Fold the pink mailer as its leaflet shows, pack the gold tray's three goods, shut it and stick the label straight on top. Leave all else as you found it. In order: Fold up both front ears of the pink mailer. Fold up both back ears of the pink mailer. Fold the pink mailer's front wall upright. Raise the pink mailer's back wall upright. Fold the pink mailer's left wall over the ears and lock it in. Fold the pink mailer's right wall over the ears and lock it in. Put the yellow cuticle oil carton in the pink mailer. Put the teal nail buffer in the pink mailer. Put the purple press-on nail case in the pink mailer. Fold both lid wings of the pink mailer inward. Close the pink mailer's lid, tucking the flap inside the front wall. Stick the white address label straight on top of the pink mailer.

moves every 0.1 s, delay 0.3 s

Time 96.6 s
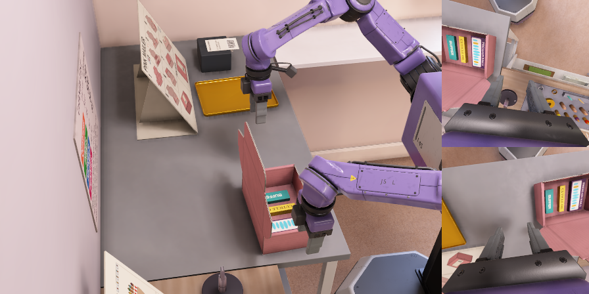C542 R525749557502600491521491403050e592689610 L548749448498600509521509403050e629682418

R487500494 L485500500
R473500489 L470500501
R462501486 L459501501
R461502485 L458502502
R469503485498500500500 L465503503502500500500
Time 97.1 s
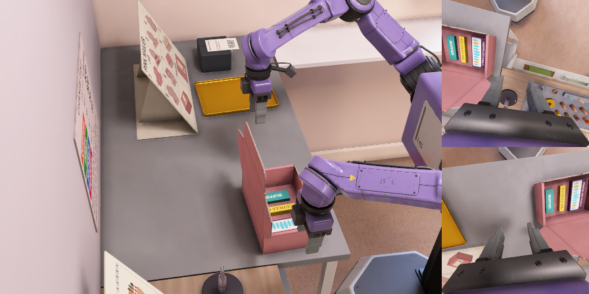C542 R523749556502600491521491403050e589690606 L546749448498600509521509403050e624683421

R479503485496500500500 L474503506503500501500
R489503488496500500500 L485502507504500502500
R496502490497500501500 L494501508503500502500
R504502494496497501500 L502501507504503502500e503503491
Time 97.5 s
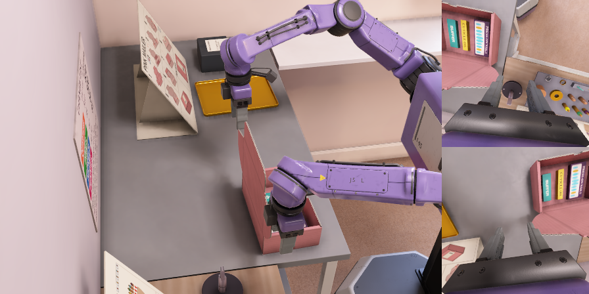C542 R510750550503599490521490403050e582696594 L531750449499599510521510403050e613687427

R510502495494493501500 L508502509505507502500
R513503494493486501500e504503520 L510502511506514504500
R513503492492480502500 L509503512507520505500
R512503490491475503500 L507503514507525507500
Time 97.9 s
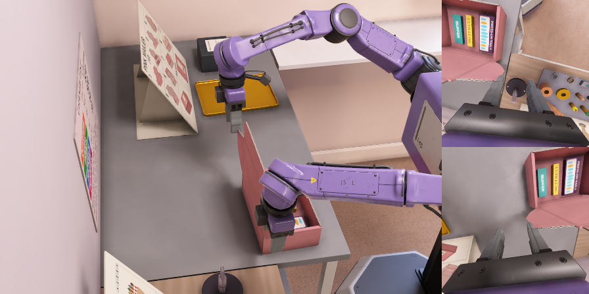C542 R509750548503599486523486404048e582696595 L529751450497599514519514403048e613688425

R511503487491474505500 L505503516507526508500
R510503486491474506500 L504503516506526508500
R509504487492474506500 L503504515506526508500
R507504487492474506500 L501504514505526509500
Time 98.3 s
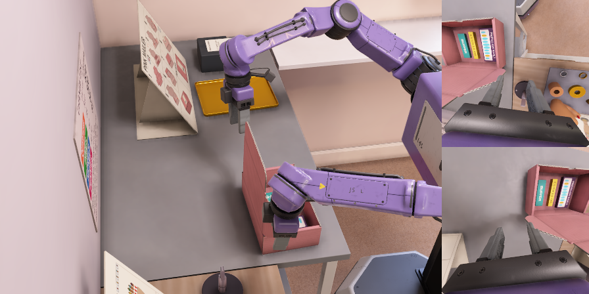C542 R513751546505597478547478414049e582698602 L533751454495597522492522403049e616691419

R506504486492475507500 L500504514505525510500
R504503486491475508500e496514509 L499503514505525510500e498514489
R503503486491475508500 L498503514505525511500e497515490
R502504486491475508500 L497503513505525511500e496515492
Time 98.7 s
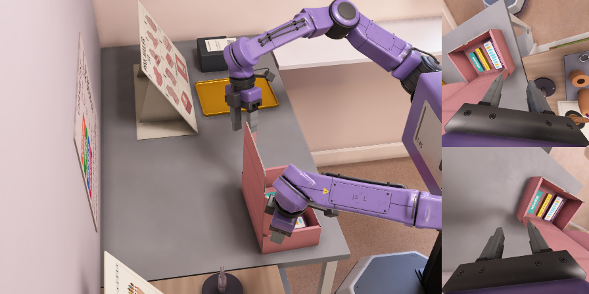C542 R516752542506595470574475437050e582701606 L533752459493595531458525413050e616695415

R501503487491476509500 L496503513504524512500e496514493
R500503486491476510500 L495503513504524512500
R500502487491476510500 L495502513504524513500
R499501487492477511500 L494502512504523513500
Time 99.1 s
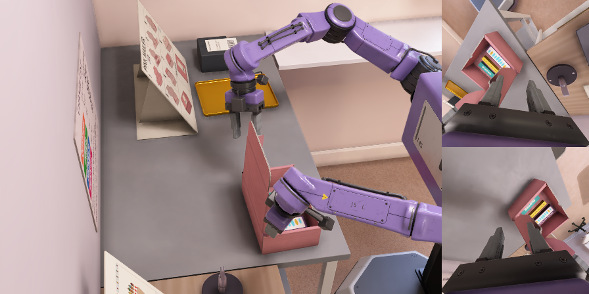C542 R517753537508592461592478467050e580707608 L533753464492592539429522433050e615700412

R499501487492477511500 L494501511504523513500
R499501487492477512500 L494501511503523514500
R499501488492477512500 L495500511503523514500
R500500488491479511500 L496499512504520514500
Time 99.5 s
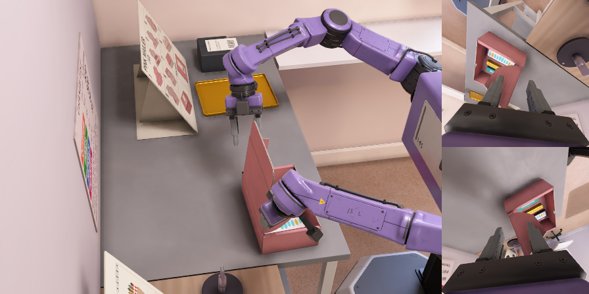C542 R517753532509588454599489499050e579711608 L531754468490588546410511458050e613705411

R503497487490483509500 L498498514506517512500
R508495486488492504500 L502496516509509508500
R511495485487500500490e503513514 L504495517512500505490
R508497488487506498500 L502497514513494503500
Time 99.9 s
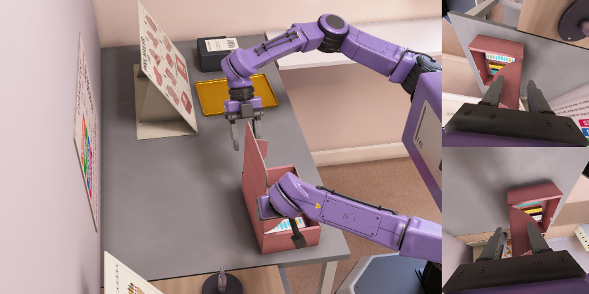C542 R517754528512584447596504528050e577714607 L529753472489584553401496486050e612709410

R505499489488507499482 L500499511512493503482
R505501491490506504500 L502501510508494507500
R509504493492504510485 L507503509504496512485
R515506495494502517500 L513506509499498519500
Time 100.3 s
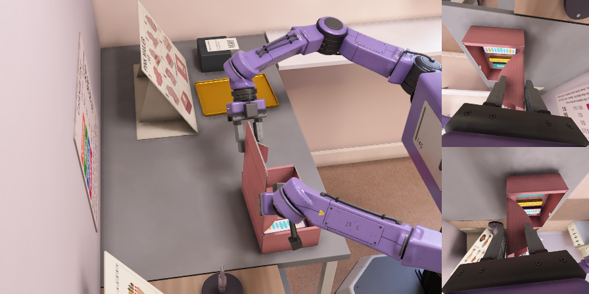C542 R519752524510575435596509526027e579719613 L529752476483575564402491485026e615712406

R519510497495501522495 L517510509496499523500
R520513498495500525493 L519513509495500525495e527511481
R519515498495500526500 L518515509495501526500e526512483
R518517498495500526500 L516517509495500526500
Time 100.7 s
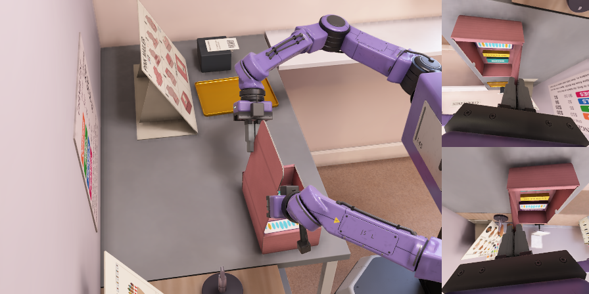C542 R522753524496568427594526520005e585721624 L532753478467568565406473480007e624714399

R517519498495500525500e522515523 L515519508495500525500
R515519497495500523500e519516519 L513519508496500523500
R513519497496500521500 L511519508496500520500e510518493
R509515496497500515500 L508515507497500514500e505516496
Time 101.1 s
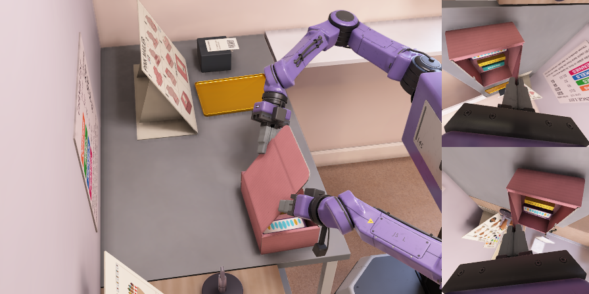C542 R529757525474557422579559517005e595726636 L539757479444557560422440483005e635719393

R506509495
R503505495499500500500
hold
L499504506
